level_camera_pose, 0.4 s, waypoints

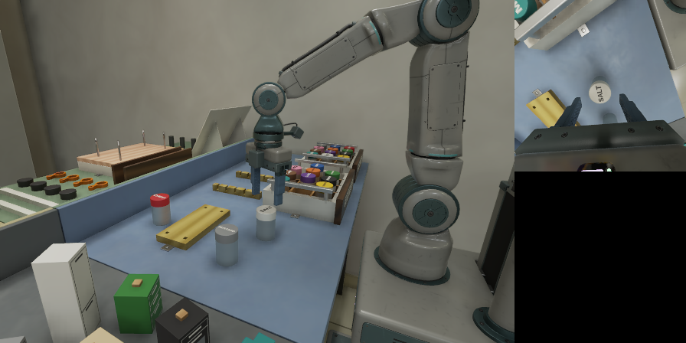R 26 247 602, 0 100 0, 64 0 -77, 71. Base. Camera 363, 0 30 95, 100 -2 0
R507562401500600500564500423071 B500500500

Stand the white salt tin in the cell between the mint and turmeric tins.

R506574401
